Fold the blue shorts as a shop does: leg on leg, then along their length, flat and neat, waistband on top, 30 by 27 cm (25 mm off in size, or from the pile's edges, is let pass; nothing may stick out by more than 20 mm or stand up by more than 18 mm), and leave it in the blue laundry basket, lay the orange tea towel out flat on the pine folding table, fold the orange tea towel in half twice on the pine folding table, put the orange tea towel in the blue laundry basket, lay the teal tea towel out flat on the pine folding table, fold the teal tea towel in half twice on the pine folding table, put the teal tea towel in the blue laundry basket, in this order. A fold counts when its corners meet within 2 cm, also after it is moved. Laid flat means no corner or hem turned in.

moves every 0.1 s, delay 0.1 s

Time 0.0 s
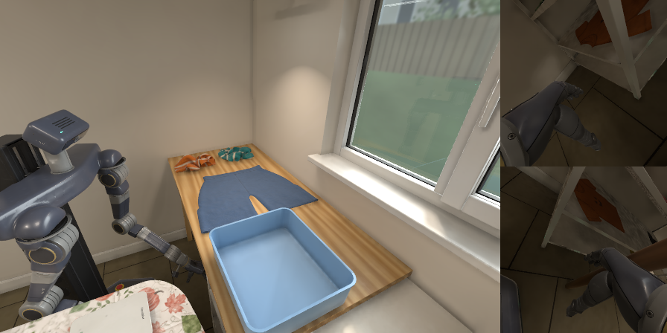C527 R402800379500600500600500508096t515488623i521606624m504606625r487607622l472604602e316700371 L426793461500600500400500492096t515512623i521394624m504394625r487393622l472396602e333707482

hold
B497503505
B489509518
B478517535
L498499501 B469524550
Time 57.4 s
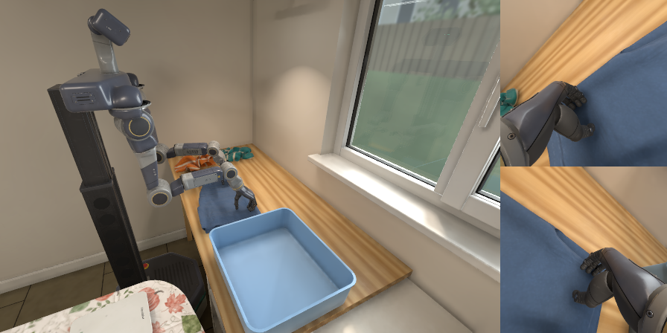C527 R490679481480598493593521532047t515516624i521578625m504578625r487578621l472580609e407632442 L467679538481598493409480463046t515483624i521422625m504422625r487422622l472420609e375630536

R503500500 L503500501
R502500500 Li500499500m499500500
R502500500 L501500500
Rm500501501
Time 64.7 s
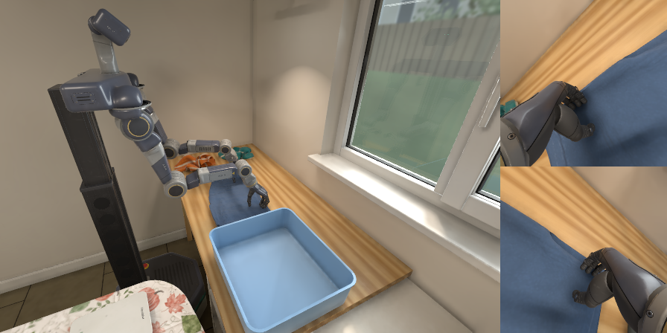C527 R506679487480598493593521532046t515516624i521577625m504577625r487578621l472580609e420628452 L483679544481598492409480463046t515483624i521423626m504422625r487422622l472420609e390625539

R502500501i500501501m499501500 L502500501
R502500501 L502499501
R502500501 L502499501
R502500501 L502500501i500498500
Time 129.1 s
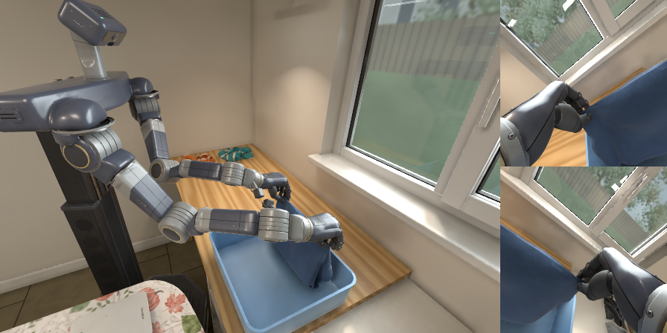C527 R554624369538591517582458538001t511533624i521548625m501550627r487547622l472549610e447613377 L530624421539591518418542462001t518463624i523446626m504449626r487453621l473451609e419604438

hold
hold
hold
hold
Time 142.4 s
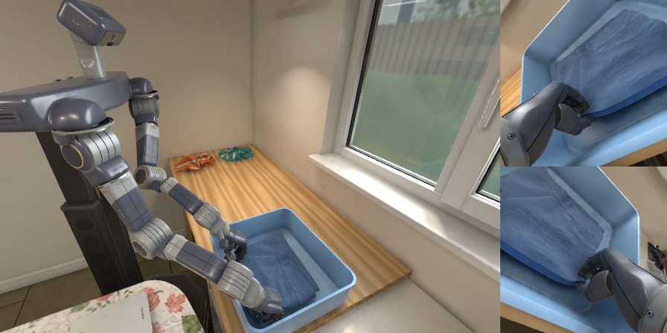C527 R508677348487599494590514541023t515527624i521565625m504564625r487566622l472566609e426627375 L484677400487599494410486459023t515472624i521434625m504436625r488435622l472433610e403612438

Rt499500500i500501500 Lt500501500
Rt499501500 Lt500498500i500499500
Ri500498500 Lt501493500i499500500r500504500l500503500
Rt500501500 Lt501491499i500502500m500501500
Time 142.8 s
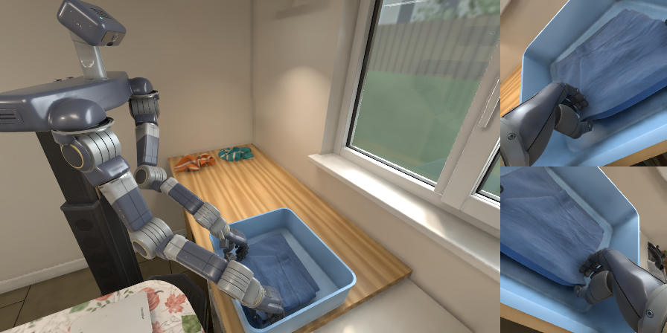C527 R508677348487599494590514541028t515526624i521568625m504568625r487568622l472570609e426626375 L484677400487599494410486459028t515475624i521432625m504432625r487432622l472431609e403612438

Lt501492499i500502500
Li500502500m500502500r500502500l500502500
Lt500499500r500502500l500503500
Lt500501500
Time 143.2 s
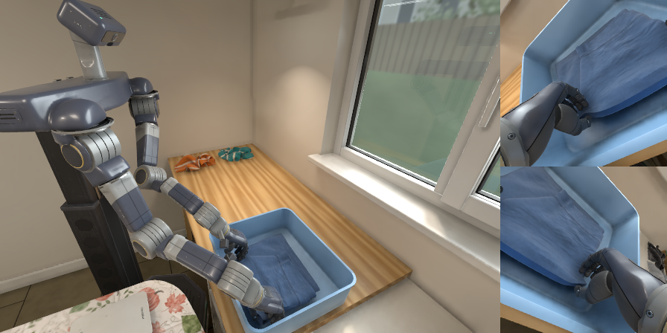C527 R508677348487599494590514541027t515526624i521568625m504568625r487568622l472570609e426626375 L484677400487599494410486459018t516467623i521434625m504434625r487436622l472434609e403612438

Lr500502500
hold
Lt500501500l500501500
Li500499500
hold
Lt500501501
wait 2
R500500500
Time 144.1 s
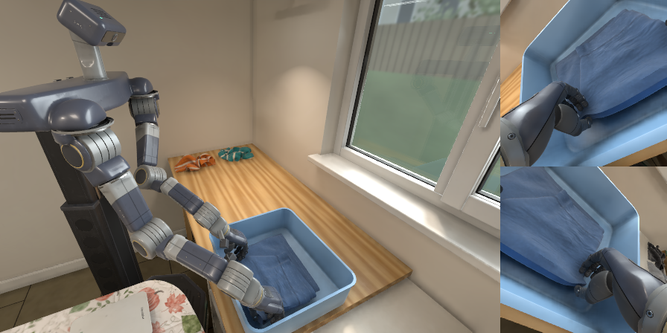C527 R508677348487599494590514541027t515526624i521568625m504568625r487568622l472570609e426626375 L484677400487599494410486459022t515470625i521433625m504435625r487439622l472437609e403612438

hold
Lr500501500
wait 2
R498494501 L499494501
R498488501 L499488501
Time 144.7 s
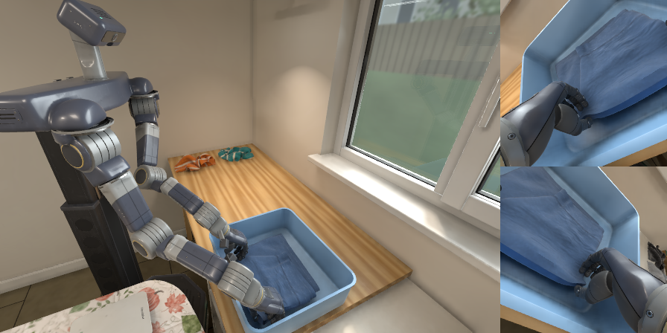C527 R508677348487599494590514541027t515526624i521567625m504568625r487568622l472570609e426626375 L484677400487599494410486459022t515470625i521433625m504435625r487440622l472437609e403612438

R500485501500500499500 L500485501500500499500
R501483502 L501484502
R502483503501500498500 L502484503501500498500t500503500m500498500r500493500l500493500
R504484503501500498500 L503484503
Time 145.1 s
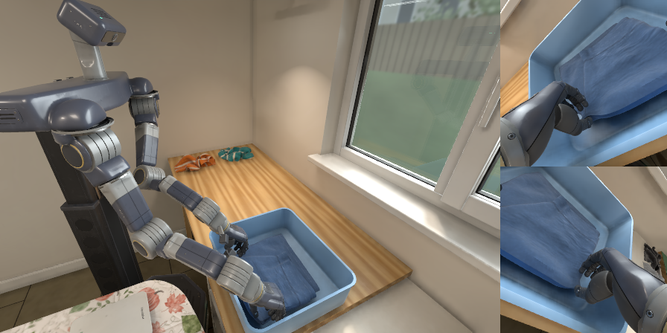C527 R508670348488599494590513541027t515526624i521567625m504568625r487568622l472570609e426626375 L485670400488599494410487459022t515470625i521433625m504435625r487440622l472437609e402611438

R505484503501500498500 L505484503501500498500
R506484505501500498500 L506485504501500497500
R508485505501500497500 L508485505502500497500
R508486505501500497500 L507487505502500498500
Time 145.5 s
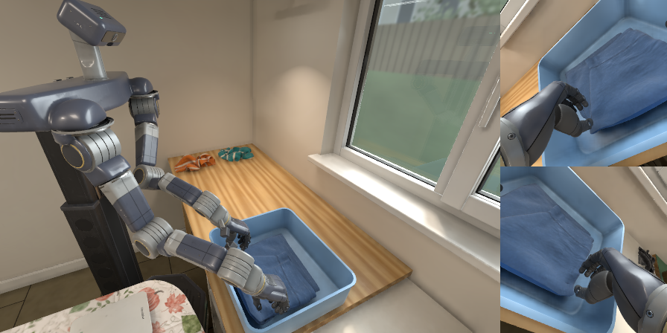C527 R511664350492600496591509541027t515526624i521567625m504568625r487568622l472570609e428625375 L488664401492600496409491459026t515473625i521433625m504433625r487433622l472430609e402611437

R505491504 L504492504
hold
hold
L499499501
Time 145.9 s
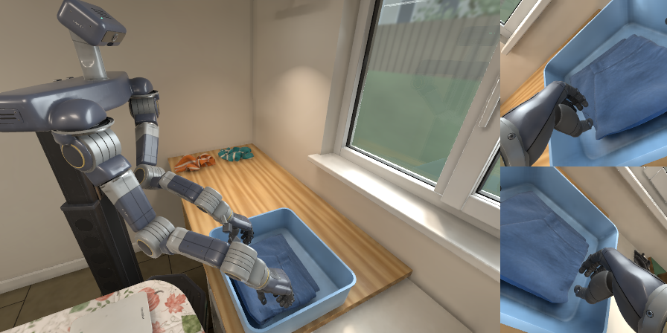C527 R514661351494600497591507542027t515526624i521567625m504568625r487568622l472570609e429625375 L490661402493600497409493459026t515473625i521433625m504433625r487433622l472430609e403610437

Rt500504500i500497500m500496500r500495500l501496500 L499497501
R495500501500500501500t500505500i500496500m500495500r500494500l501495500 L498487504500500499500
R492501502t500505500i500496500r500494500l500495500 L496477507
R490502504499500502500t500504500i500496500m500495500r500494500l500496500 L495476511500500499500
R489502506499500502500t500504500i500496500m500495500r500494500l500496500 L495479513500500499500e493501499
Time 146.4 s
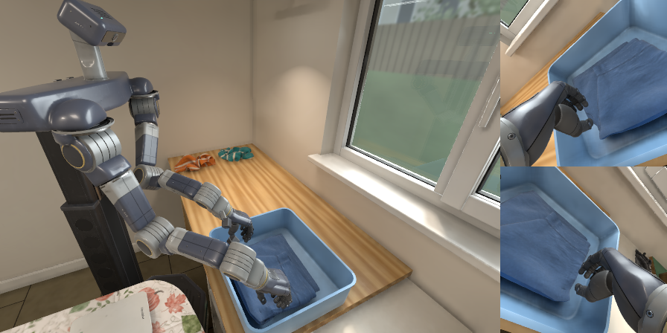C527 R512662351492600497591508542017t515531624i521564625m504563625r487562622l472565609e428626375 L490654404494600497409494459026t515473625i521433625m504433625r487433622l472430609e401611437

R488502509499500502500t500504500i500496500m500495500l500496500 L495482516501500499500e492502500
R486503512498500503500t500504500i500496500m500496500l500496500 L494484518501500499500
R484504516498500503500t500501500i500499500m501500500l500497500 L494487522501500498500
R483504519499500503500t500506498i500497499m500498499 L494488524
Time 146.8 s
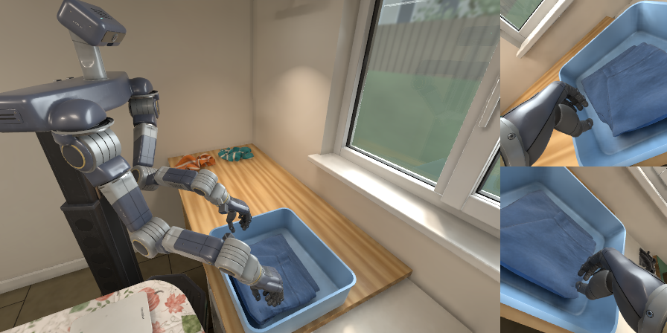C527 R507663354489599495590512541009t515535624i521559625m504558625r487557622l472561609e424627377 L488647410496600498409495458026t515473625i521433625m504433625r487433622l472430609e398612438

R483504520499500503500t500502500i500498500m500499500 L494489526501500499500
R484504520499500502500t500504499i500498500 L494490526501500499500
R485505519499500502500t501507498i500497499m500498500 L495492525
R487506517499500502500t500498500i500501500m500501500 L496492525500500499500
